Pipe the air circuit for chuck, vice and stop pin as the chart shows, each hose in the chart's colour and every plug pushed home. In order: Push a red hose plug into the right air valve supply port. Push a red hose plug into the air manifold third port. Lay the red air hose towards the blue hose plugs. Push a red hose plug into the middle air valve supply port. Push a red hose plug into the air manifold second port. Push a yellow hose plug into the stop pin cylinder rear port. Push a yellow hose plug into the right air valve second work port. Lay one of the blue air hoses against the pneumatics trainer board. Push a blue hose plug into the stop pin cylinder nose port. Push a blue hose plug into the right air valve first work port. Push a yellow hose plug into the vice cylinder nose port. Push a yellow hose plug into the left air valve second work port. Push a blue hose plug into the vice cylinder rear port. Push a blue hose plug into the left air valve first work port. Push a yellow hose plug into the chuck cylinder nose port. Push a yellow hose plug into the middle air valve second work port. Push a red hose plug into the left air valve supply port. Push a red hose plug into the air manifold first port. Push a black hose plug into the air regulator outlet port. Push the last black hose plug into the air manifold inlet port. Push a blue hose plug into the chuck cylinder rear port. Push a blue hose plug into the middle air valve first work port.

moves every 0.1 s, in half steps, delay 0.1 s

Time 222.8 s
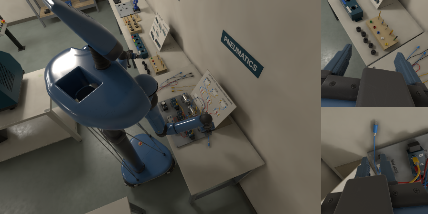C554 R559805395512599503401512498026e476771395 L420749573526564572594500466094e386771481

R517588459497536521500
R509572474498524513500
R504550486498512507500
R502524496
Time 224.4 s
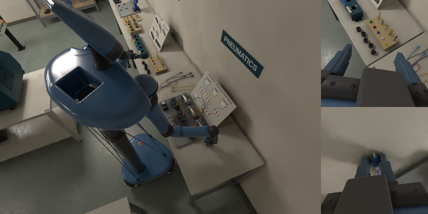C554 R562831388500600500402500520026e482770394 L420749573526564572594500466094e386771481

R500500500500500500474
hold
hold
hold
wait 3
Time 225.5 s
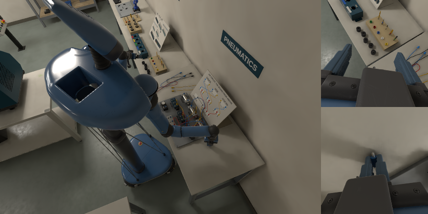C554 R563826388500600500401500514011e483770394 L420749573526564572594500466094e386771481

R520486475500460500500
R526496469500454500500
R528500468500454500500
R528506468500456500500
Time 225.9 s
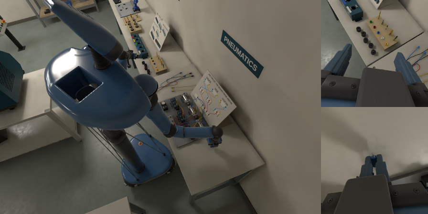C554 R568825381500600500402500480011e489768392 L420749573526564572594500466094e386771481

R525512471500458500500
R516524481500470500500
R506530492499486498500
R502518496499494498500
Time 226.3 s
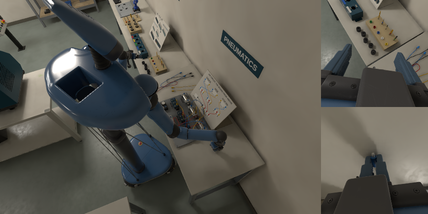C554 R572830377500600500409500459011e493767390 L420749573526564572594500466094e386771481

hold
R500500500
hold
R500500500500500500515
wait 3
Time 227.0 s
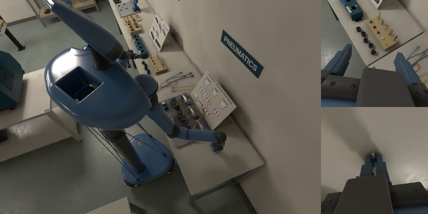C554 R572830377500600500409500458011e493767390 L420749573526564572594500466094e386771481

hold
hold
hold
hold
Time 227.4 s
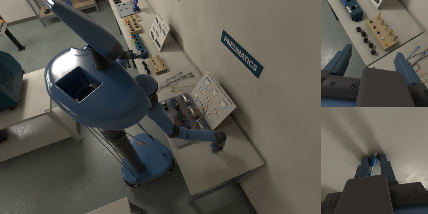C554 R572830377500600500409500458026e493767390 L420749573526564572594500466094e386771481

R500478500
R500458500
R500450500
R500452500
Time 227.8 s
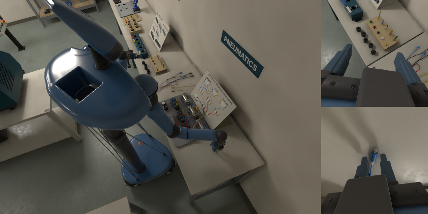C554 R572823377500600500409500458026e493767390 L420749573526564572594500466094e386771481

R500470500
hold
R500500500
hold
R500498500
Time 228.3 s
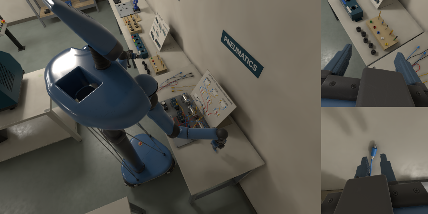C554 R572819377500600500409500458026e493767390 L420749573526564572594500466094e386771481

R500490500497490503500
R500482503493476504500
R500482506488464508500
R500484506486454512500
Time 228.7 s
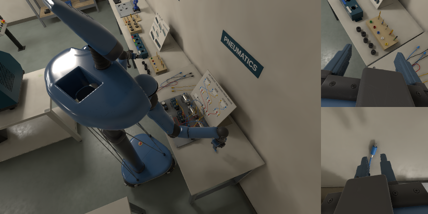C554 R572816377497600494418495443026e495766391 L420749573526564572594500466094e386771481

R500488506485450513500
R501492507485452513500
R501494507488452513500
R500496506489452515500
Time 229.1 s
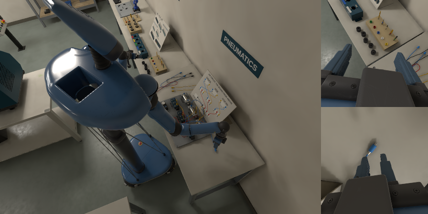C554 R572814379492598481446480418026e497766394 L420749573526564572594500466094e386771481

R500498506487452516500
R501498507487452519500
R501496507487452519500
R501496507487454519500
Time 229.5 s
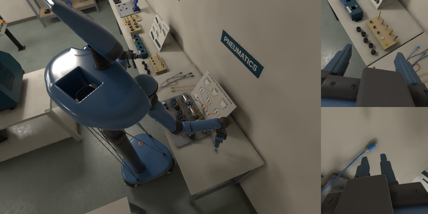C554 R572814380489594468483467407026e499765397 L420749573526564572594500466094e386771481

R499498508489454520500
R499498508489454520500
R500500506488454523500
R501500507488454523500
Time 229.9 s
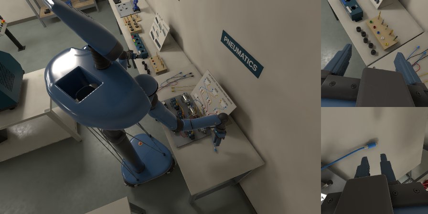C554 R572813382487588455522458412026e500764400 L420749573526564572594500466094e386771481

R501498507488454523500
R501498507487456525500
R499500508488458526500
R499500508488458526500
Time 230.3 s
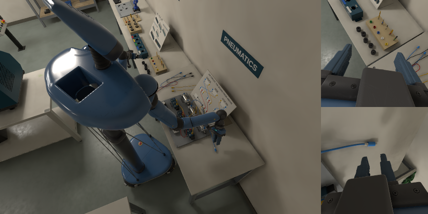C554 R572813384489581443558459430026e500764403 L420749573526564572594500466094e386771481

R501498507487458527500
R500498506488458529500
R501500507488458529500
R501502507486460530500
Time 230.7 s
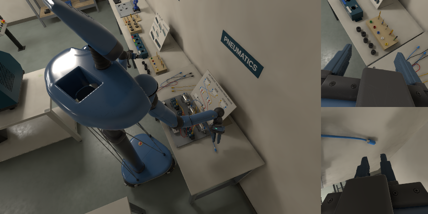C554 R572813385493572431585469458026e500764405 L420749573526564572594500466094e386771481

R500502506485462531500
R500504503485460531500
R500512500485462531500
R499520496485464531500
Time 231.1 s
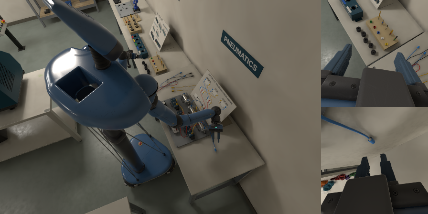C554 R572815386498562422599489489026e499764407 L420749573526564572594500466094e386771481

R499528490490474522500
R500532487493486511500
R499520490497494505500
R500506497
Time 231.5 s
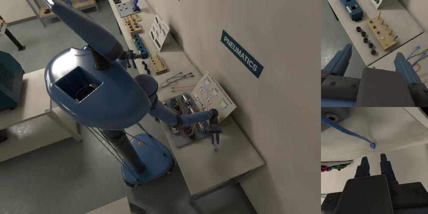C554 R572821384502557418600500503026e499764408 L420749573526564572594500466094e386771481

hold
hold
R500514482500502500496
R500528463
R500530463
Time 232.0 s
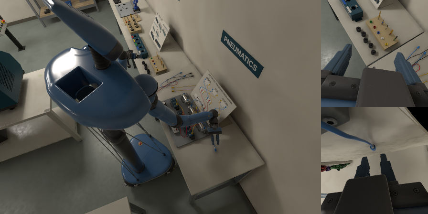C554 R572823381501557418600501502026e500764406 L420749573526564572594500466094e386771481

R501524473
R501518483
R499512493
hold
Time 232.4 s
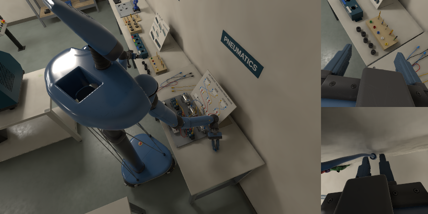C554 R573828376501557418600501502022e501764405 L420749573526564572594500466094e386771481

R500502500
hold
hold
R500502500502500499478
hold
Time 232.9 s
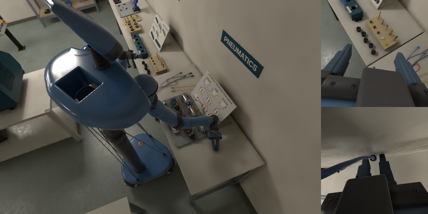C554 R573828376501557418600500502022e500764405 L420749573526564572594500466094e386771481

hold
hold
hold
R503502500500500500500
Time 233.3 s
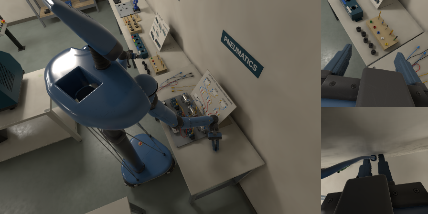C554 R572828376502557418600500502012e500764405 L419749573526564572594500466094e386771481

R502502499
hold
hold
hold
R502484499502500499500
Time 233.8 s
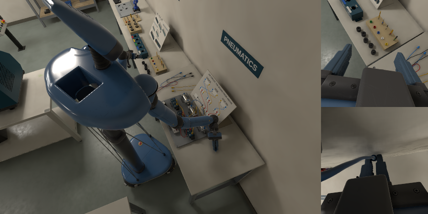C554 R572828376501557418600500502011e500764405 L419749573526564572594500466094e386771481

R501466502502500496500
R495446510503500492500
R486434517504498489500
R479432528507498484500
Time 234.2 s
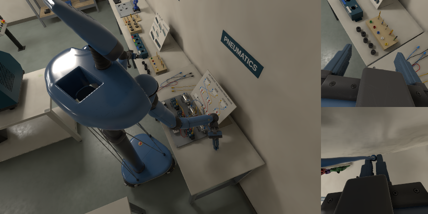C554 R572819377504559420600495502011e493767404 L420749573526564572594500466094e386771481

R476436539511500480500
R469442553515500474500
R461448568518498469500
R451456581524498466500
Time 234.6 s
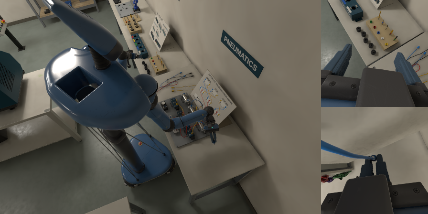C554 R566805388517565426597477502011e479771402 L420749573526564572594500466094e386771481

R443460591531500466500
R440466599534502466500
R440472602536502469500
R440478602538502473500
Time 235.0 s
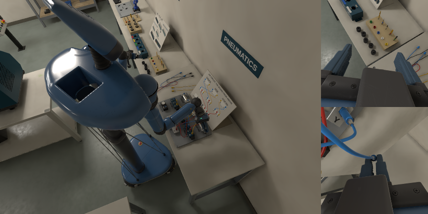C554 R553797408536574443588453494011e466772398 L420749573526564572594500466094e386771481

R439478605540502476500
R438478606543502479500
R438480606544502484500
R436480607545502488500
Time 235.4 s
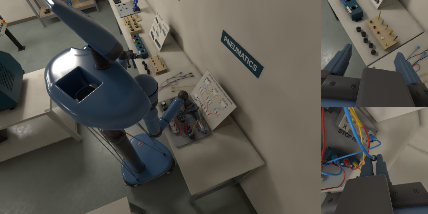C554 R539792431549580467578442476011e461772393 L420749573526564572594500466094e386771481

R436482607546504492500
R436482610546504495500
R436480610547502499500
R435480611548502504500
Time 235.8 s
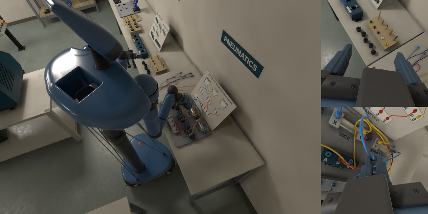C554 R524787454553584493574450455011e462772394 L420749573526564572594500466094e386771481

R435480611548504506500
R433486613547502512500
R433496613546502516500
R438522606543502519500
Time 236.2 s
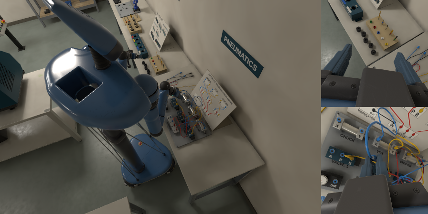C554 R510783478548585522575473440011e464772398 L420749573526564572594500466094e386771481

R445552592537500518500
R461584565527500516500
R476602539518500511500
R487586519
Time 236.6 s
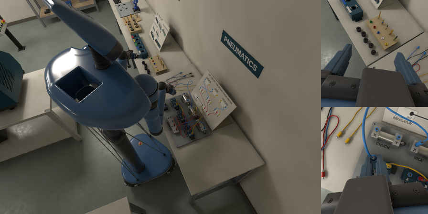C554 R500797496538583541576497435011e463772396 L420749573526564572594500466094e386771481

R494558505504500502500
R497530500
hold
hold
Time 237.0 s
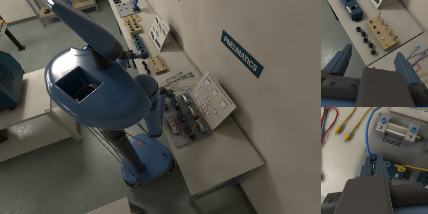C554 R498808497537582544576500435011e463772394 L420749573526564572594500466094e386771481

R500500500
hold
hold
hold
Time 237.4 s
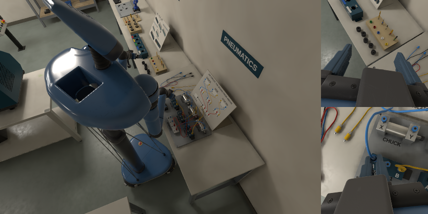C554 R498808497537582544576500435011e463772394 L420749573526564572594500466094e386771481

hold
hold
R498514501
R498528501
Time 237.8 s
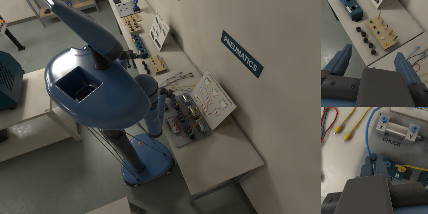C554 R498808497537582544576500435011e463772394 L420749573526564572594500466094e386771481

R498526501
R497520500
R499518498
R500516500
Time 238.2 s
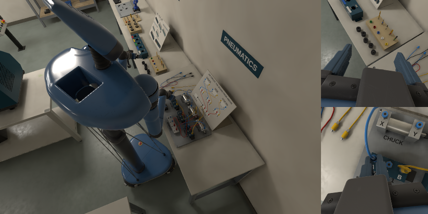C554 R498814498537582544576500435011e463772393 L420749573526564572594500466094e386771481

R500516500
R502522499
R502526499
R502528499
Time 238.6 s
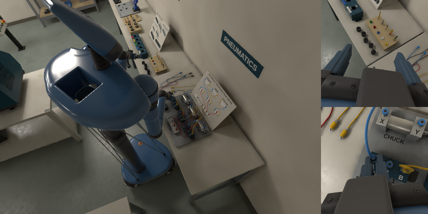C554 R498816497538581545576500435011e463772393 L419748573526564572594500466094e386771480

R502526499
R502520499
hold
hold
R502510499495500504515
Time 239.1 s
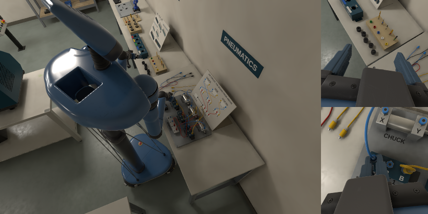C554 R498817497538581545576500435011e463772392 L419748573526564572594500466094e386771480

R502502499
R502500499
hold
hold
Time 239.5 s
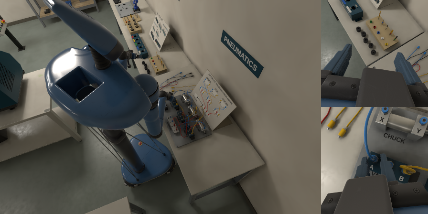C554 R498817498537582544576500435026e463772393 L420749573526564572594500466094e386771481

hold
hold
hold
hold
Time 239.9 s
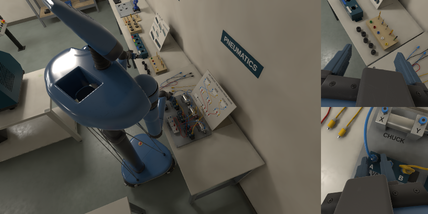C554 R498817497537582544576500435026e463772393 L420748573526564572594500466094e386771481

R493476492 L500500500500500500460
R488446484 L500500500500500500460
R488422474500502500500 L499498498500500500460
R494406466503506500500
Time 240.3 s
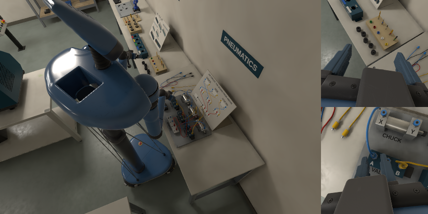C554 R496806494537582544576501435026e462772390 L420749573526564572594500466089e386771481

R513404457504510499500 L500500500500500500460
R535410454504512499500 L500500500500500500460
R560424454507516499500 L500500500500500500466
R580438452509518498500
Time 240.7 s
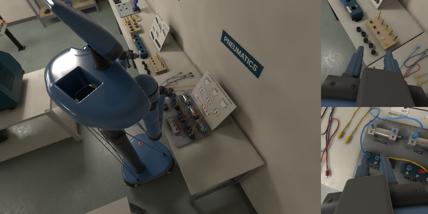C554 R503786484541580544570504428026e461772387 L420748573526564572594500466031e386771481

R590446452509518495500
R594448453508516493500
R594448453508516491500
R594450453507514489500
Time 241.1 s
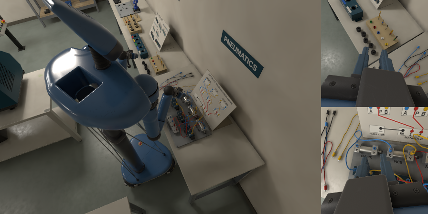C554 R523775474549575544561506421026e460772389 L420749573526564572594500466026e386771481

R594450453505514488500
R596448452504514486500
R596446452503512485500
R593444452501510486500
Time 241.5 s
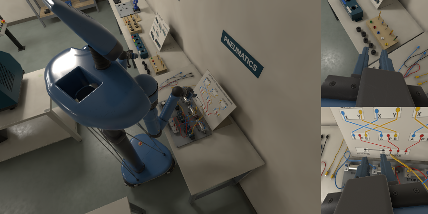C554 R544763464560568542554504416026e464772396 L420749573526564572594500466026e386771481

R587440451501508489500
R579438454501506492500
R558450463499504496500
R536466474
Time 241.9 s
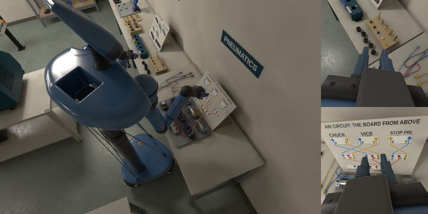C554 R561751454565565539551501414026e476771403 L420749573526564572594500466026e386771481

R518482487499502498500
R505494496
hold
hold
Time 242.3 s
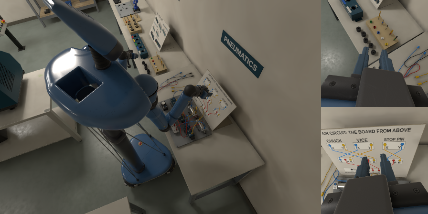C554 R563749453566565538550500413026e478771404 L420749573526564572594500466026e386771481

hold
hold
R500496500 L502496499
R500482500e499484498 L500484500e500484500
R500466500e499466498 L500466500e499466498
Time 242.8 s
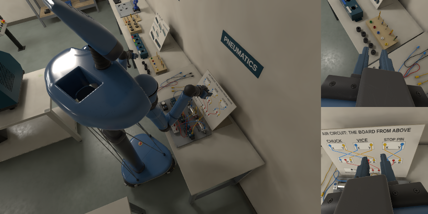C554 R563747453566564538550500413026e479769404 L420747573526564572594500466026e386769481

R499454498e500458500 L499454498e501456502
R499448498e507458505 L499448498e502458509
R500452500e505458503 L500452500e502458506
R500458500e500458500 L500458500e501458502
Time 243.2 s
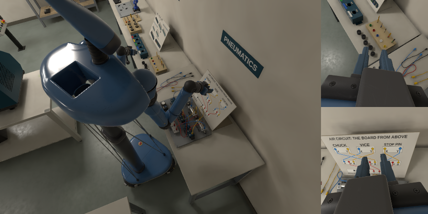C554 R563736453566564538550500413026e480760405 L420736573526564572594500466026e387760482

R500460500e499460498 L500460500e499460498
R500464500e496460498 L500464500e499460496
R500474500e489464493 L500476500e495464488
L499490498
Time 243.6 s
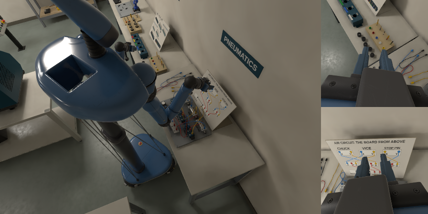C554 R563729453566565538550500413026e479751404 L420729573526564572594500466026e386751481

hold
hold
hold
hold
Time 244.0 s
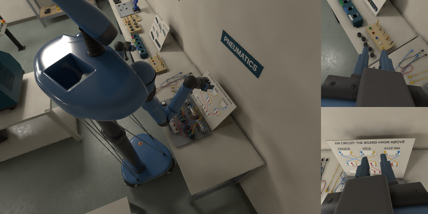C554 R563729453566564538550500413026e478750404 L420729573526564572594500466026e386751480

hold
B500501495
B501501487
B502502479
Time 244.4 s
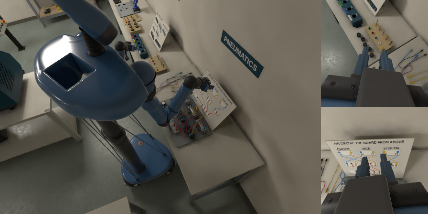C554 R564728450567564537548500412026e478750403 L422728573528564572593500464026e387751481

B502503472
B503504465
B504504458
B504505451
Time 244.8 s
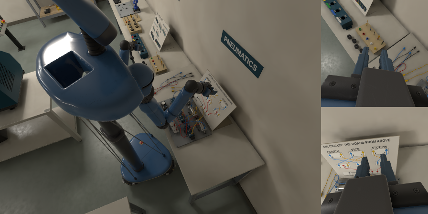C554 R566729436570564530539500408026e476750398 L439729573535564568589500454026e394751485

B504506445
B505506440
B505507434
B506507430
